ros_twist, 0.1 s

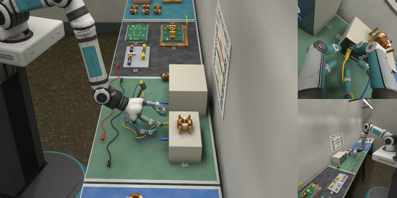R 708 -28 57, 82 27 -50, 15 -95 -27, 60, tips 0 -37 146, 34 -12 146, 21 29 146, -24 34 145, -35 -11 146. Base. Camera 1148 -1272 1037, -30 78 -55, 94 35 -1

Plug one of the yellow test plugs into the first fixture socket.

twist: {linear: {x: -0.075, y: -0.024, z: 0.090}, angular: {x: -0.02, y: 0.14, z: 0.04}}
gripper: {position: 0.063}
thumb: {thumb_x: 0.000, thumb_y: 0.011, thumb_z: 0.001}
index: {index_x: 0.000, index_y: 0.000, index_z: 0.000}
middle: {middle_x: 0.000, middle_y: 0.000, middle_z: 0.000}
ring: {ring_x: 0.000, ring_y: 0.000, ring_z: 0.000}
little: {little_x: 0.011, little_y: 0.000, little_z: -0.003}
cmd_vel: {linear: {x: 0.000, y: 0.000}, angular: {z: 0.00}}
